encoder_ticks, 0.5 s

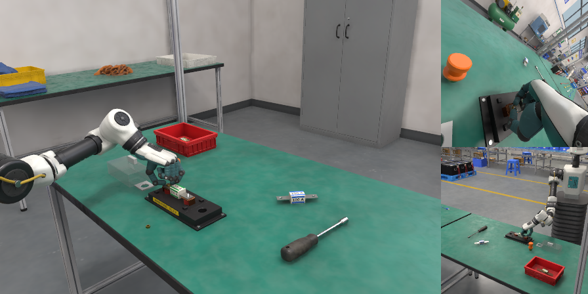R joints 38 -5 58 -46 -79 62, 598 -300 42, -5 -16 -99, 51 -86 11, 2, tips 18 34 106, 19 59 108, 6 44 67, -10 42 60, -22 40 55. Torso joints 351. Base. Camera -121 -950 513, 78 51 -35, 53 -84 -4
2478,1994,2713,1529,1144,2756,2,18,34,106,19,59,108,6,44,67,-10,42,60,-22,40,55,351,0,0,2048

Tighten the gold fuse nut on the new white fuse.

2411,2102,2934,1992,1215,2033,4,18,34,107,18,61,108,6,44,74,-10,41,63,-21,39,58,351,0,0,2048
